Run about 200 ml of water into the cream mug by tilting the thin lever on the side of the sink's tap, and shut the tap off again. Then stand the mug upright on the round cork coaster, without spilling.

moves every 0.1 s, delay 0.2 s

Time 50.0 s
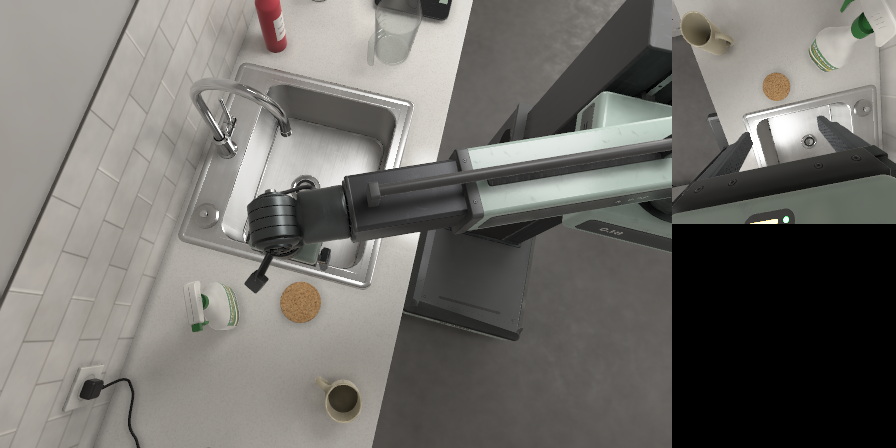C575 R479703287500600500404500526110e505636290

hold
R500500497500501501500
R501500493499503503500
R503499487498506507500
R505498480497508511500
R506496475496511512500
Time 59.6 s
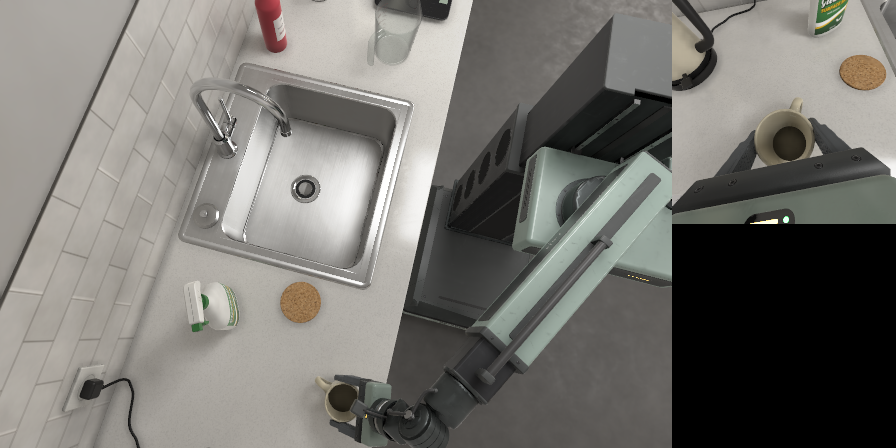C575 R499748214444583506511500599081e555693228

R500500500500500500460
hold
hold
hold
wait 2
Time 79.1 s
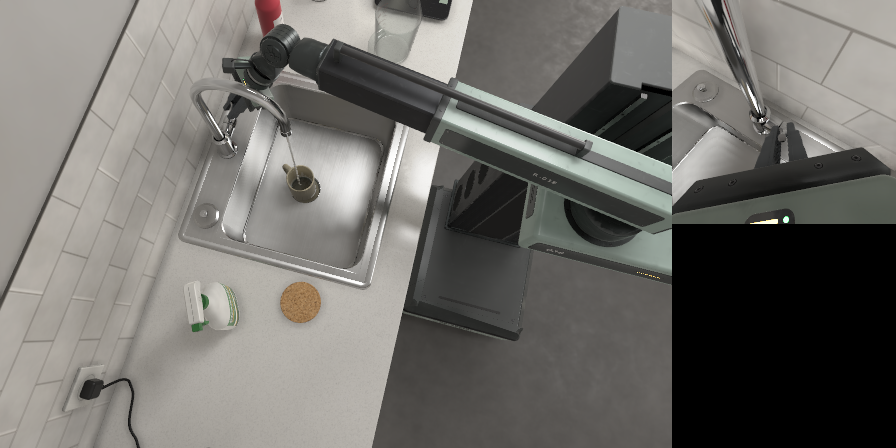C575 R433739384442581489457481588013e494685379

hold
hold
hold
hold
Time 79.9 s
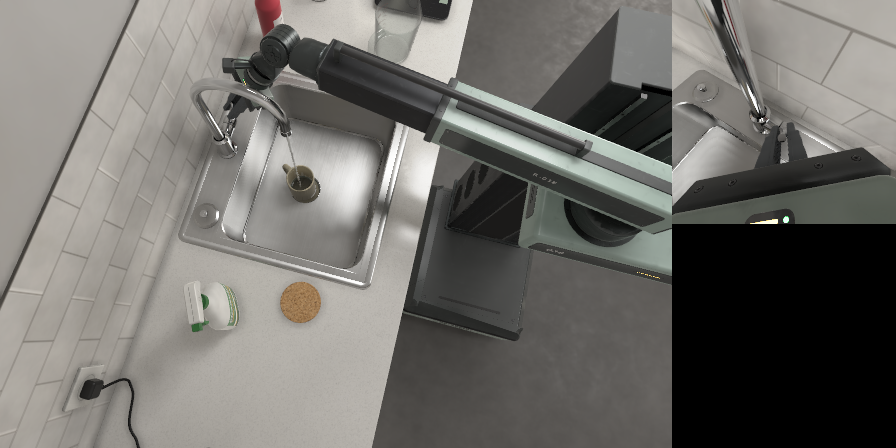C575 R433739384442581489457481588013e494685379

hold
hold
hold
hold
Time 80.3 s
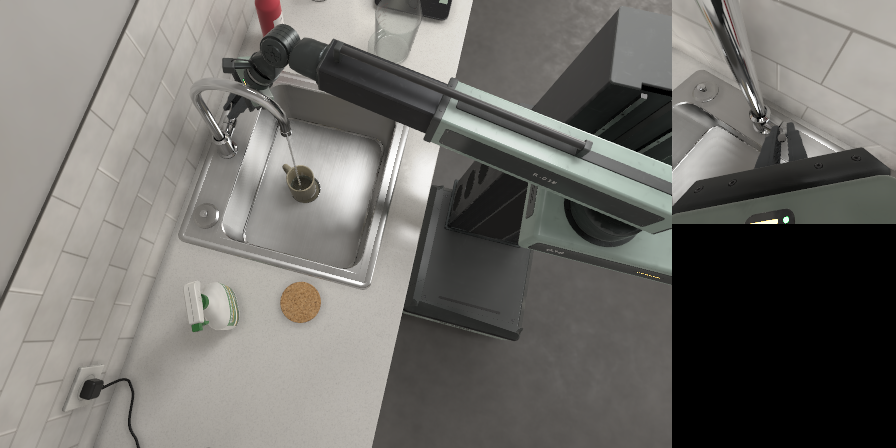C575 R433739384442581489457481588013e494685379

hold
hold
hold
hold
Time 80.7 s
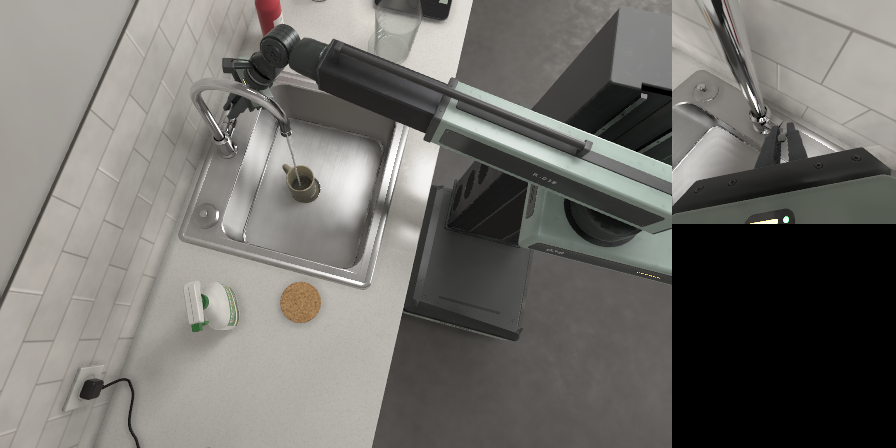C575 R433739384442581489457481588012e494685379

hold
hold
hold
hold
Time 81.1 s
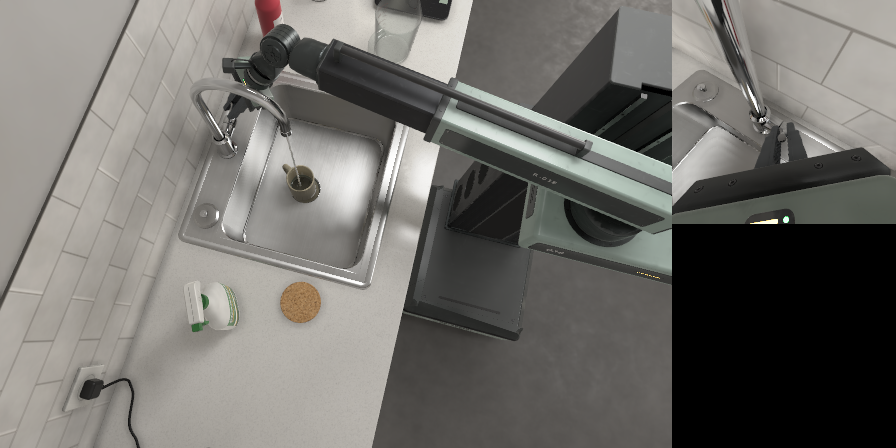C575 R433739384442581489457481588012e494685379

hold
hold
hold
hold
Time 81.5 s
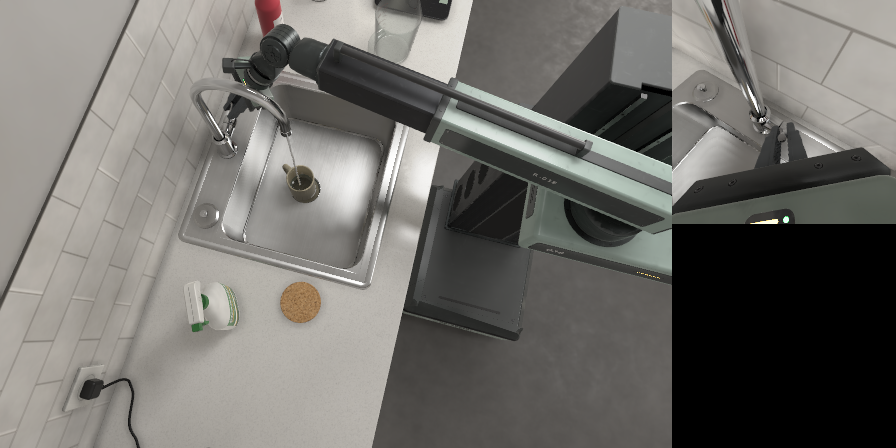C575 R433739384442581489457481588012e494685379

hold
hold
hold
hold
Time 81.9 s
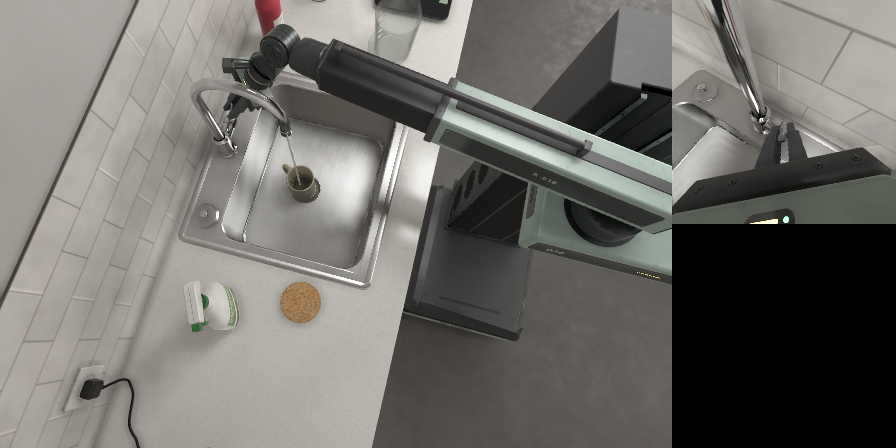C575 R433739384442581489457481588012e494685379

hold
hold
hold
hold
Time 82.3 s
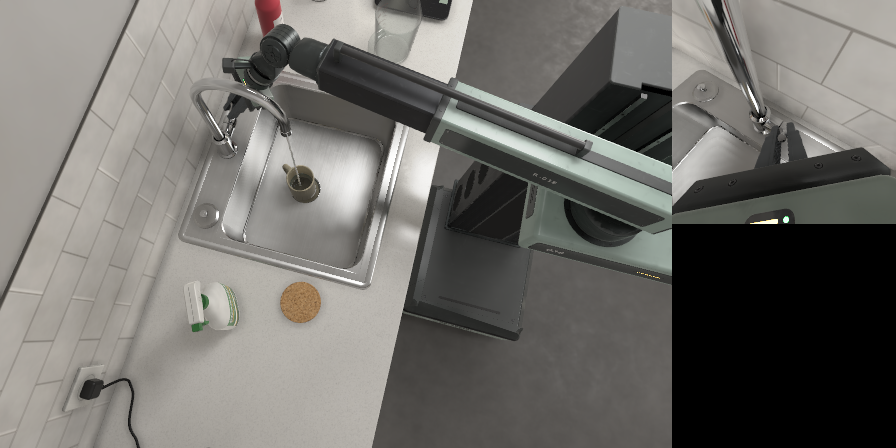C575 R433739384442581489457481588012e494685379

hold
hold
hold
hold
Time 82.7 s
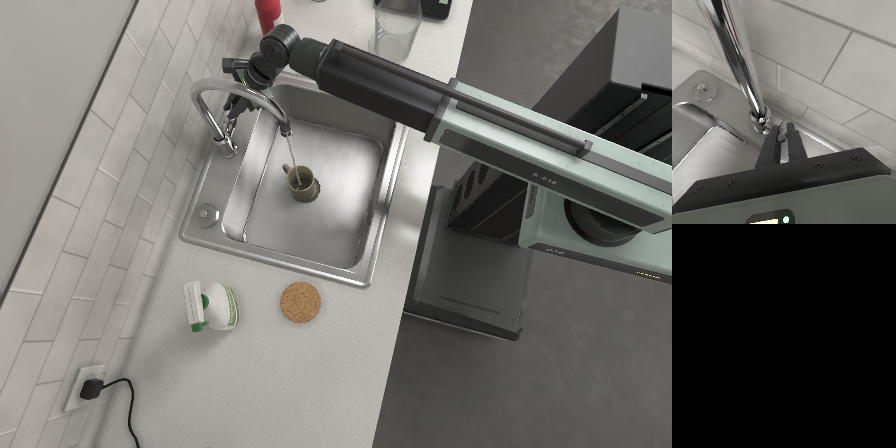C575 R433739384442581489457481588012e494685379

hold
hold
hold
hold
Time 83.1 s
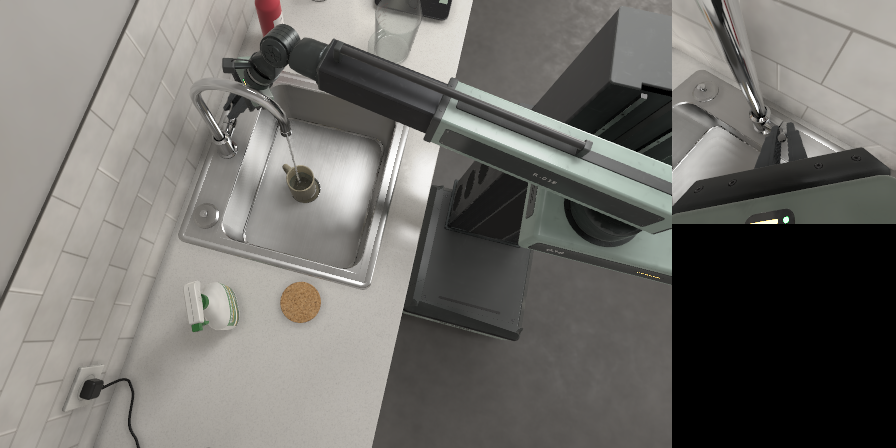C575 R433739384442581489457481588012e494685379

hold
hold
hold
hold
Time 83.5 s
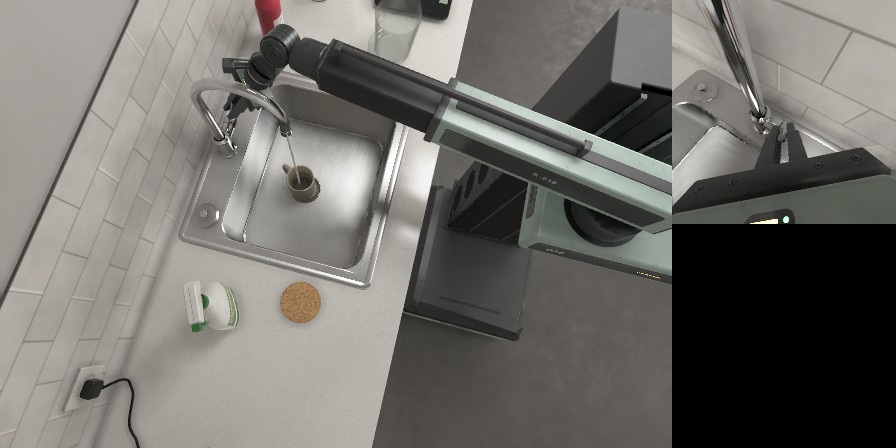C575 R433739384442581489457481588012e494685379

hold
hold
hold
R496501498504505500500
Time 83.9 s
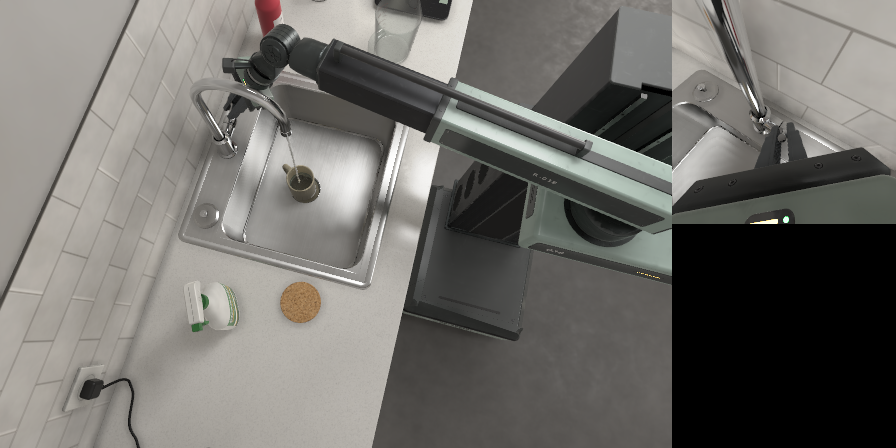C575 R433739384442581489457481588012e494685379

R494500498501510500500
R491499499497513501500
R487497500495515502500
R482496501492516503500
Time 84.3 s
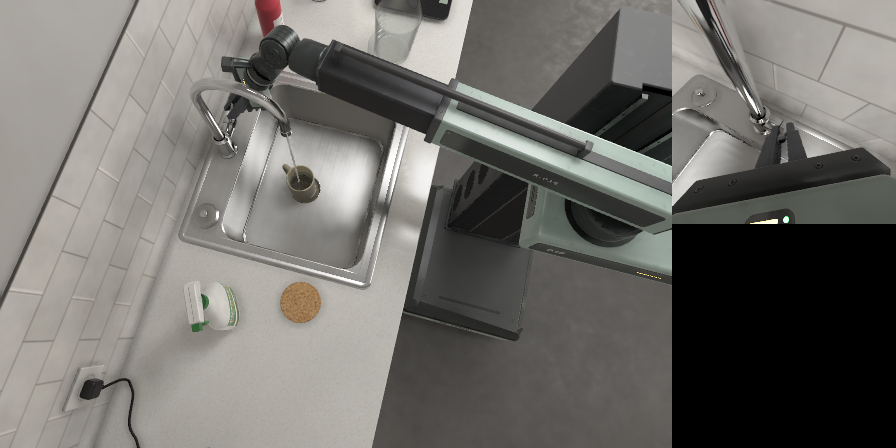C575 R433739384443582491464485592011e494685379

R478495502491516503500
R475495503493513503500
R474496504497509504500
R477497504500505504500
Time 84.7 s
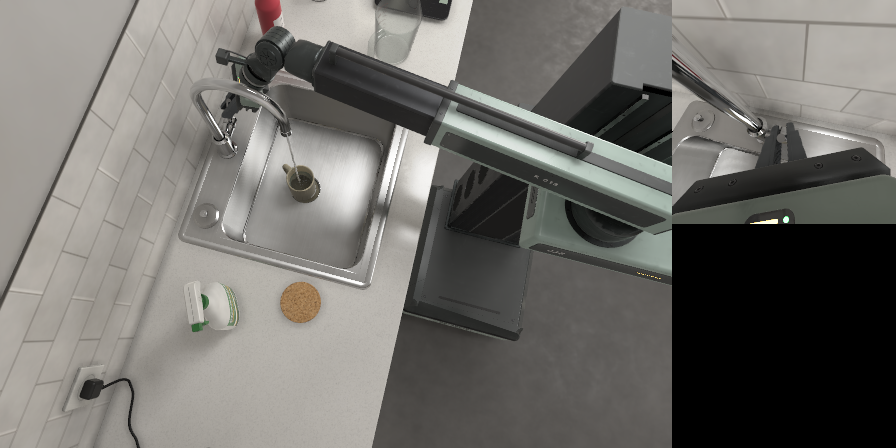C575 R430738384442581492485499599011e492685378

R482497504
R486498504
hold
hold
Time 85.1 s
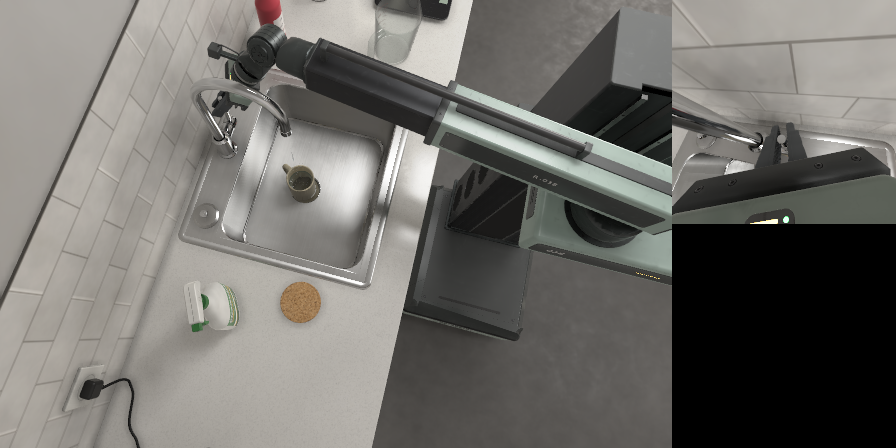C575 R425738385440579490490505599012e488685380

hold
R494500503
R497500502505500500524
hold
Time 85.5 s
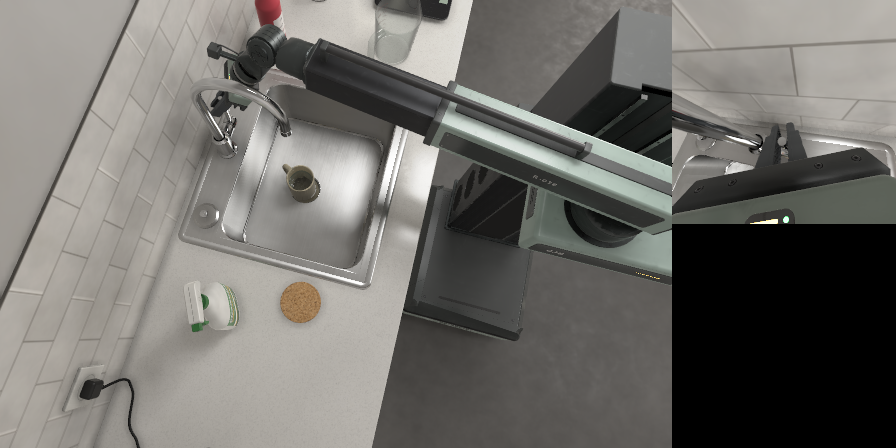C575 R424737385439579491490504599012e488685380

R498500502
hold
hold
hold
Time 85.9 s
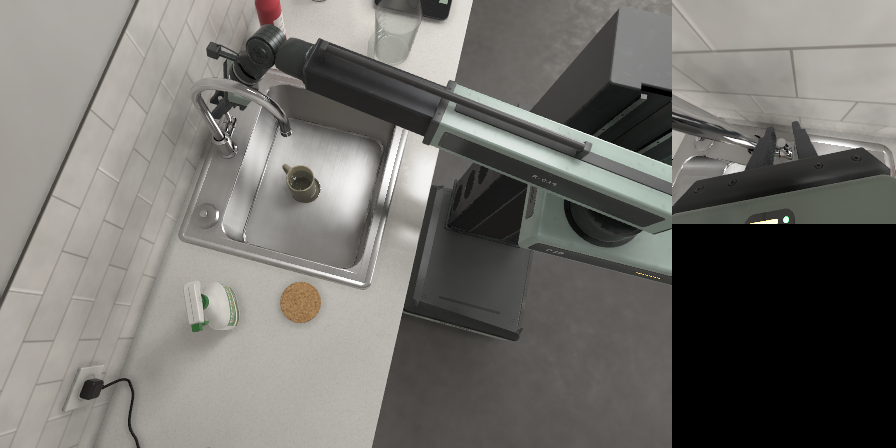C575 R424737385439579492490502600036e488684379

R501500500
R508500501
R517500502
R531500503500501500500
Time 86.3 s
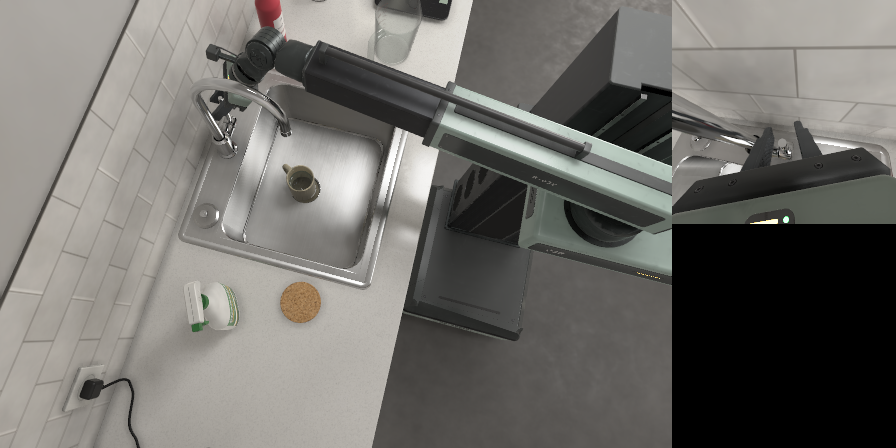C575 R424737385439579494490500600036e488684378

R542501503
R549501502500502499500
R552502499500504499530
R551502491500505498500
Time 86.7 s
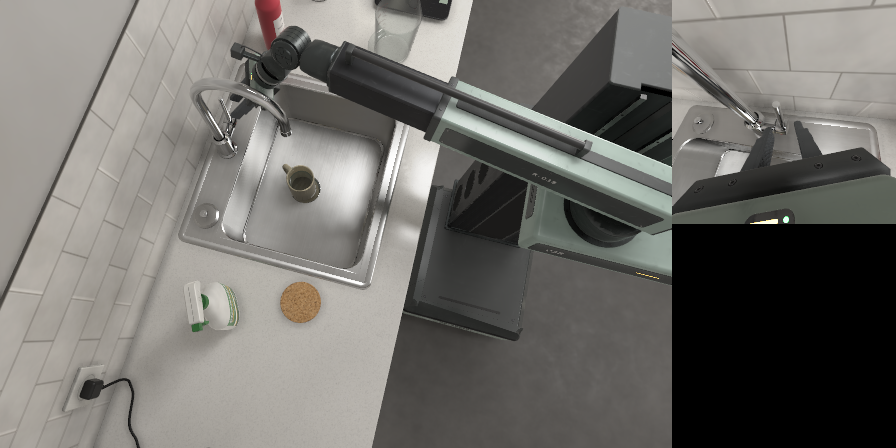C575 R439738387439579495492500600036e500685378

R549503484500507498540
R545503476500508498540
R540503469500508498540
R534503464500509497540
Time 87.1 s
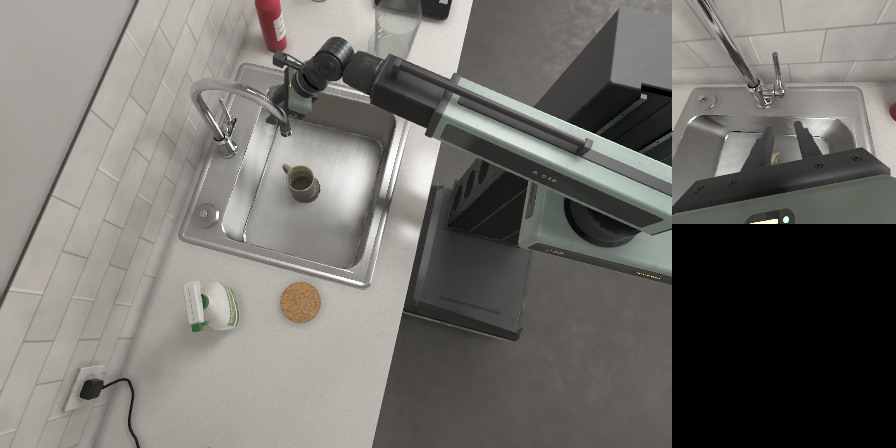C575 R461738382440580500501500600036e521685371

R528503461500511497540
R517503462499511498540
R506503467499510498534
R498503477499507498500
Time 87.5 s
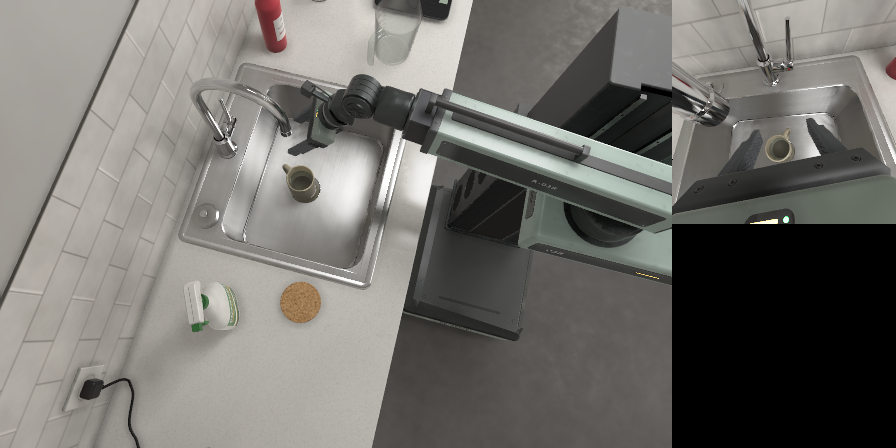C575 R476739364443582510518500598076e537685348

R495502486500505498500
R497501494
R499500498
hold
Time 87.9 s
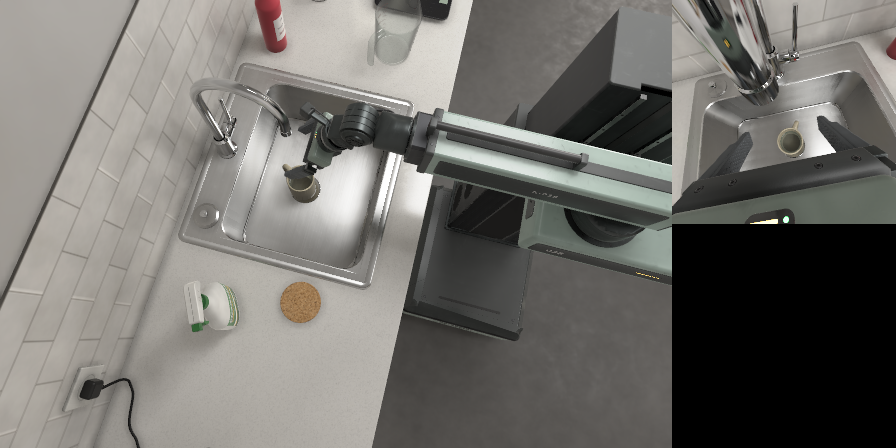C575 R475740357446583515526499597110e535685340

hold
hold
hold
R500501499
